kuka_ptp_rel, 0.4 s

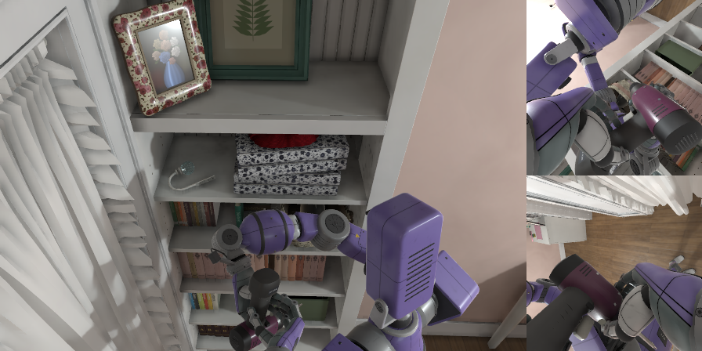R joints 118 -21 -88 46 -12 103 -118, 193 235 1393, -99 -10 2, -6 44 -90, 42, tips 15 21 124, 23 80 125, 5 76 126, -10 43 55. L joints 86 133 -24 127 -6 64 49, 183 259 1486, 97 -20 -15, 25 90 35, 35, tips 16 -16 125, 23 -66 125, 4 -66 125, -12 -70 122. Torso joints 542. Camera -147 557 2285, 55 -50 -68, -68 -73 -1

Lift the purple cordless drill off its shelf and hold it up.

R: PTP_REL {A1 0.00, A2 -0.06, A3 0.00, A4 -0.12, A5 -0.01, A6 0.06, A7 -0.02}
R: GRIP(27.3)
L: PTP_REL {A1 0.01, A2 0.01, A3 0.05, A4 0.02, A5 0.01, A6 -0.01, A7 0.04}
L: GRIP(41.4)
L: SET_thumb({thumb_x 0.6, thumb_y 17.5, thumb_z 2.2})
L: SET_index({index_x 5.5, index_y -11.2, index_z 2.3})
L: SET_middle({middle_x 0.3, middle_y -7.8, middle_z 1.3})
L: SET_ring({ring_x 0.2, ring_y -4.8, ring_z 0.1})
